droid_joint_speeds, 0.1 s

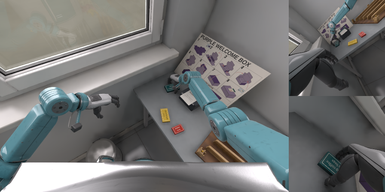R joints 42 8 -21 47 27 -45 -12, 614 -194 795, 0 0 -100, 95 31 0, 78, tips 15 0 125, 21 93 126, 4 93 125. L joints 6 37 -18 132 47 -74 -9, 357 163 945, 4 -5 -100, -64 76 -7, 72, tips 15 -4 124, 21 -90 125, 4 -90 125. Torso joints 382. Base. Head 0 56. Camera 115 0 1426, 56 0 -83, 0 -100 0

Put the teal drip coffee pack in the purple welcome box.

[0.00, 0.00, 0.00, 0.00, 0.00, 0.00, 0.00, 0.26, 0.000, 0.000, 0.000, 0.000, 0.000, 0.000, 0.000, 0.000, 0.000, 0.00, 0.00, 0.00, 0.00, 0.00, 0.00, 0.00, 0.26, 0.000, 0.000, 0.000, 0.000, 0.000, 0.000, 0.000, 0.000, 0.000, 0.000, 0.000, 0.000, 0.00, 0.00, 0.00]
